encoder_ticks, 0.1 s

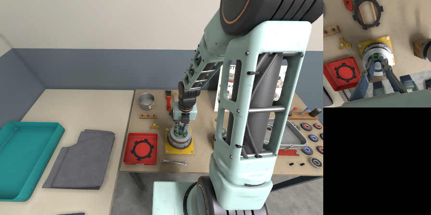R joints -2 25 6 132 -6 24 13, 374 44 118, -1 0 -100, 0 -100 0, 21. Torso joints 402. Base. Camera -3 136 753, 63 1 -77, 2 -100 0
2029,2336,2118,3552,1975,2316,2199,21,402,0,0,2048

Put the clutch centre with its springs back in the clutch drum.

2024,2356,2113,3552,1970,2294,2203,10,402,0,0,2048
